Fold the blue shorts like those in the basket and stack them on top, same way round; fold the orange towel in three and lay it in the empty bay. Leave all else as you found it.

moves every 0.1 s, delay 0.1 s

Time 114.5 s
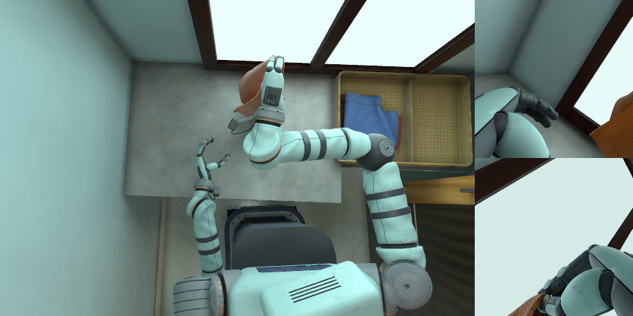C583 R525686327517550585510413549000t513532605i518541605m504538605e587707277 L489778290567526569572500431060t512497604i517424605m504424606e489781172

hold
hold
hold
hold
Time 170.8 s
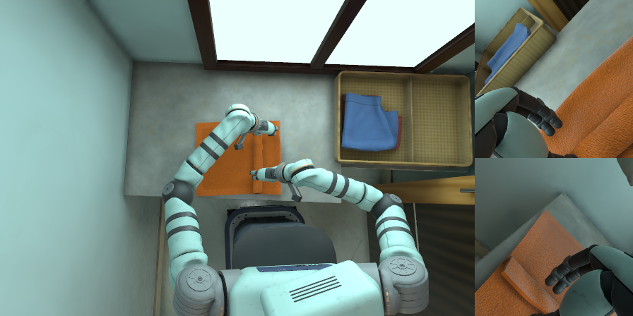C583 R527801268496600500401496510032t513516605i518560605m504560605e620768242 L528801307496600500400496496030t513483604i517440605m504440605e461754252

R504499499t500504500i500494500m500495500 L505499498i500505500m500505500
R505499500t500505500i500494500m500495500 L505499498t500496500i500505500m500505500
R505499500t500505500i500494500m500495500 L504499498t500496500i500505500m500505500
R504500499t500505500i500494500m500495500 L504500498t500496500i500505500m500505500
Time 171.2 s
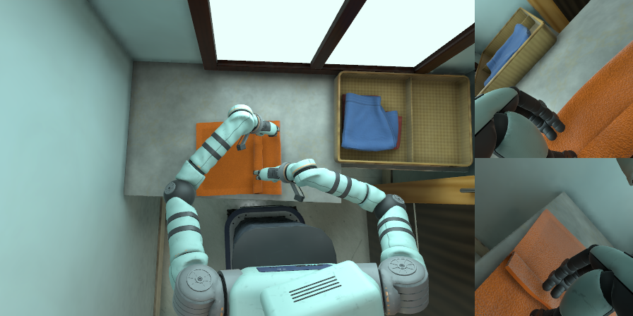C583 R529801269496600500401495510020t513521605i518552606m504554606e621768241 L530801306496600500400496496020t513479604i518446605m504446605e463754252

R504501499t500505500i500495500m500494500 L505501499t500496500i500505500m500505500
R504502500t500505500m500495500 L505501499t500496500i500505500m500505500
R504503500t500505500 L503502498t500496500i500503500m500503500
R503504499t500505500 L502504498t500496500
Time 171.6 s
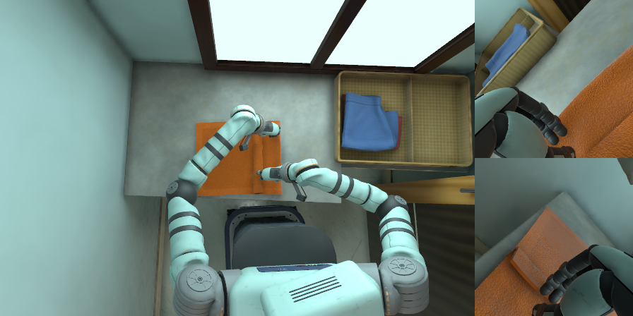C583 R531803269496600500401496510009t513527605i518548606m504548606e623768240 L532803306496600500400496496009t513474604i518452606m504452605e464755252

R501505499t500503499i500498499m500499499 L501505498t500496500
R501506500t500507498i500495498m500497499 L501505498t500499500i500501500
R501505500t499502500i500501500m499500500 L501505498t500495498i500504498m500502499
R501504499m500501501 L501504499t500498500i500500499m499500500
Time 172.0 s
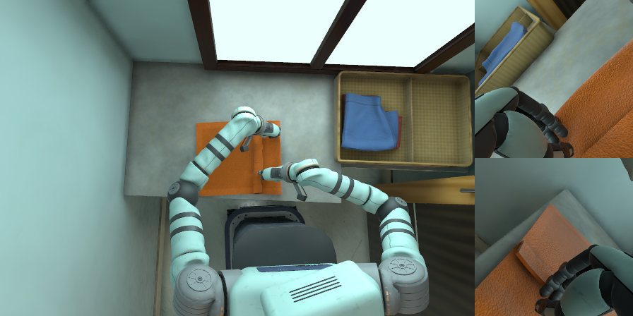C583 R532806269496600500401496510001t513532604i518546605m503547605e623768239 L532806306496600500400496496003t513469604i518455604m504453605e465756251

R500503499i500503501 L500503499t500497499i500502499m500501499
Rm500501500 Lt501492498i499504499m500502499
L500500499t501486495i499509497m501505498
L500499499i499508497
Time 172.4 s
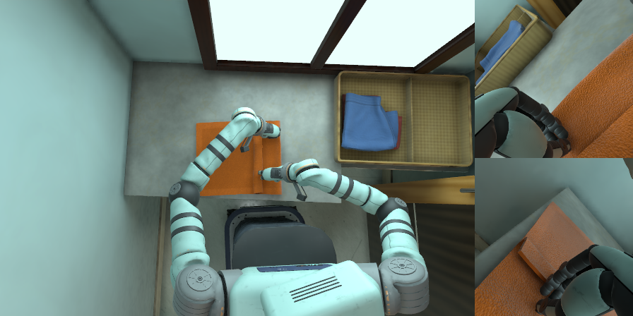C583 R532807269496600500401496510004t512531605i518548605m503548605e623769239 L532807306496600500400496496000t513464602i517456604m504455604e466756251

Lt499505502i500496501m500497501
R500499499
Lt500505502
R500500499 L500499499
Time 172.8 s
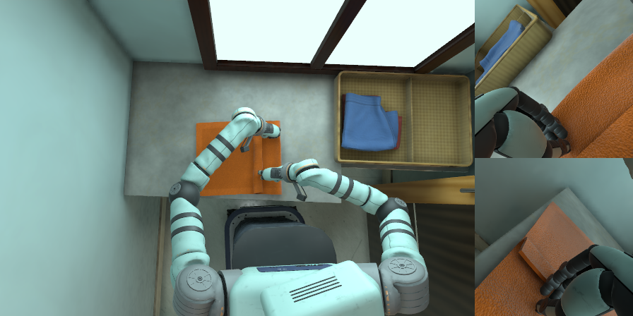C583 R532807269496600500401496510004t512531605i518548605m503548605e623769239 L532807306496600500400496496003t512469604i517453605m504453605e466756251

hold
R500500500 L500499499m500500501
hold
R500499499 L500499499
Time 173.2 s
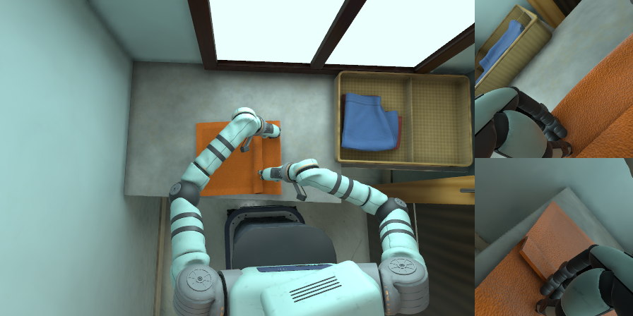C583 R532807269496600500401496510004t512531605i518548605m503548605e623769239 L532807306496600500400496496004t512469605i517453605m504452606e466756251

R500499499
L500499499
hold
R500499499
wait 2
R499499499500499501500t500495500i500505500m500505500 L499499499t500505500i500494501m500494500
R498499499501499502500t500489500i500511500m500511500 L498499499500500502500t500511500i500489501m500489500
R497499499501500503500t500483500i500516500m500514500 L497498499500500503500t500516500i500484500m500484500
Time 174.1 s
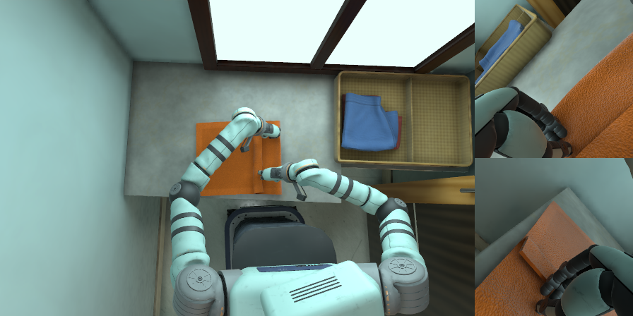C583 R531808269494600501401494510012t512527604i518552605m503552605e623769238 L532807306495600500400495496013t512473605i517448606m504448605e466756251

R497499499500500503500t501477499i500518500m500515500 L497498499500500504500t500518500i501480499m500481500
R498499499500500503500t501473498i500518500m500517500 L497499499500500503500t500518500i501476498m500478499
R498499499t501470496i500518500m500519500 L497499499t500518500i500473497m500474498
R497499499t501470494i500517499m500519500 L497499499500500501500t500518499i500472495m500472496
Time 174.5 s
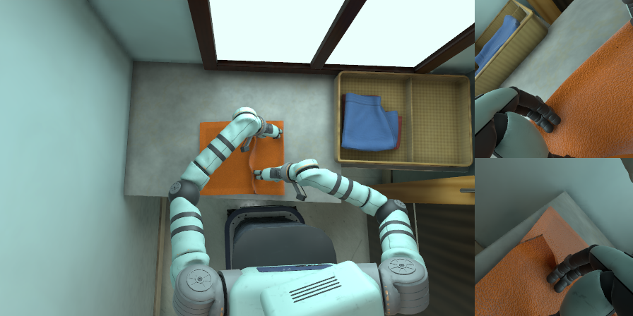C583 R530807269490600501401490510056t513503604i518572606m503570605e623770237 L531807306491600500401491496054t512492605i518425605m504426605e465756252

R497500499t502475492i500511499m500516500 L497499500t500515498i500479494m500475495
R497500500i500508499 L497499500i500487494m499482496
R497500500t501493496 L497499499500500499500i500503501m499491498
R496500499500500499500t500502501 L497498499i500508504m499499500
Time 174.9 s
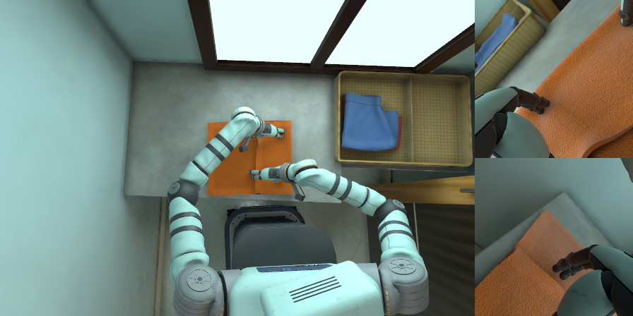C583 R528808269490600501401490510080t514475597i518589604m503589606e621770238 L529808306491600500401491496080t512510603i518402600m503396600e464756251

R496500499500500498500t499511506 L497499499500500499500i500508504m499504502
R497500499t499513506 L497499499500500499500i500505502m500508503
R497500499500500499500t499513505 L496499499500500499500i500504502m500511504
R496500500t499511504 L496500499500500499500m500511503
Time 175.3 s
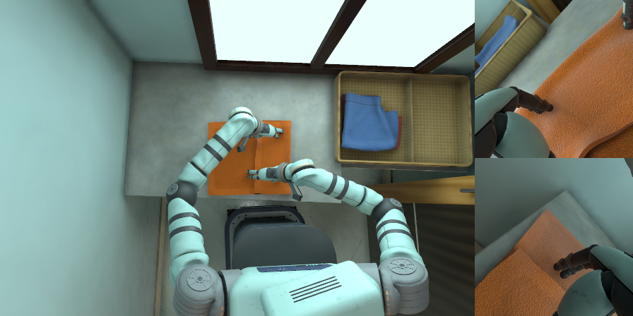C583 R527808269493600501401492510080t513483601i518589604m503589605e619770239 L528807306492600499400492496080t512510603i518410604m503401603e463756251

R496500500t500510504 L496500499500500499500m500510503
R496499499500500499500t500509503 L496499500m500508502
R496500499t500509503 L496499500500500499500
R496500499 L496500500m500505501
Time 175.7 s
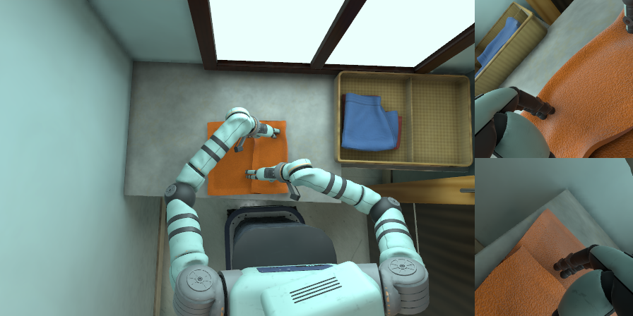C583 R525808269495600501401495510080t512490603i518589604m503589605e617770240 L526808306495600499400495496080t512510603i517414605m503411606e462756250

R497500499 L497499499i501497499
R497500499500500500500 L497499499
R497500500t501504501 L497499499500500500500i501496498
R496500500 L496499500m501503500
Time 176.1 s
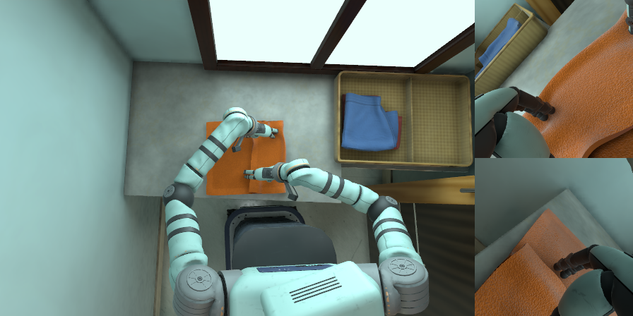C583 R524808269495600501401495510080t512492604i518589604m503589605e616770240 L525808306495600500400495496080t512510603i518413605m503412606e461756249

R496500499t501503501 L496500500i500496499
R496500499500500500500t501503501 L496499499500500500500m500501500
R497499499t501503501 L497499499i500496498m500501500
R497499499 L497499499m500501500
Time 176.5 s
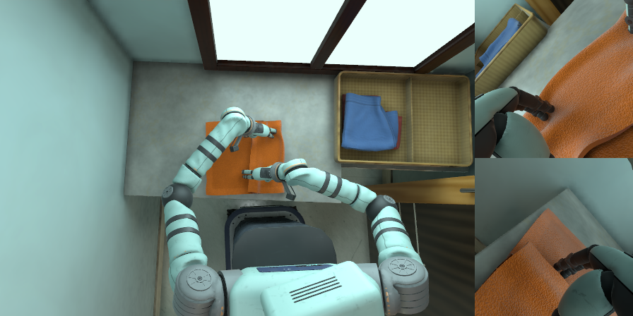C583 R523808269496600500401496510080t512491604i518589604m503589605e615770241 L524808306496600500400496496080t512510603i518410604m504412605e460756249

R497500499 L497499499i499500500
R497500499t501502501 L497499499500500500500i499501501m499500500
R497500499500500500500 L497499499
R497500499t501502501 L497500500
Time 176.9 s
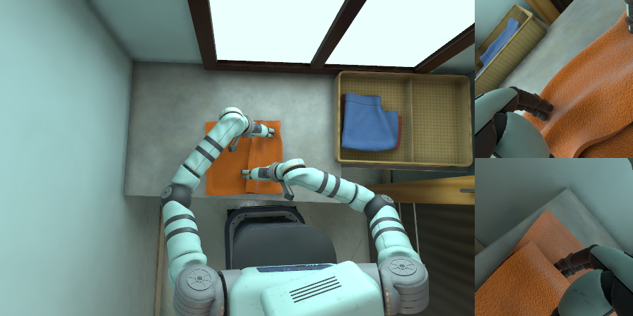C583 R521808269496600500401496510080t512490603i518589604m503589605e613770241 L522808306496600499400496496080t512510603i518410604m503411605e459756249

L498499500501500500500
Rt502502501 Li500501500m500500501
L500499499500500500500
hold
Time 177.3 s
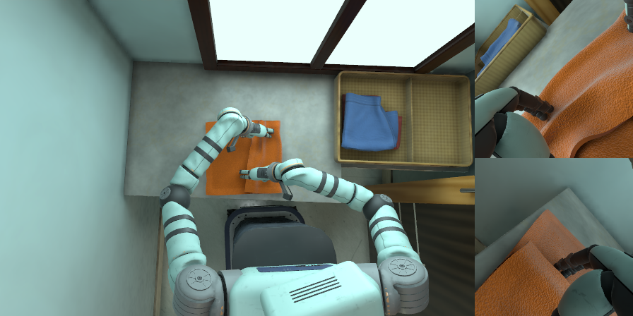C583 R521808269496600500401496510080t513490603i518589604m503589605e613770241 L522808306496600500400496497080t512510603i517412605m503411606e459757248

hold
Li501497499m501500499
R501499499 L502499499i501496499m501499499
R503499499 L504499499
R506500499 L506499499i500497499m500499500
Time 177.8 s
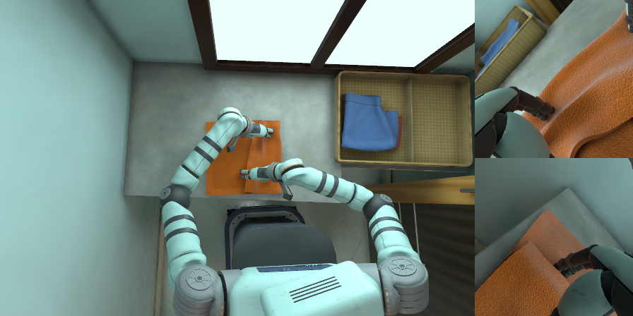C583 R521808269496600500401496510080t513491604i518589604m503589605e613770241 L522808306496600500400496496080t512510603i518411604m504411605e459757249

R510500499 L509499499i500498499
R512500499t501500500 L511499499
R512500499 L511499499
R511500499t500498500 L511499498
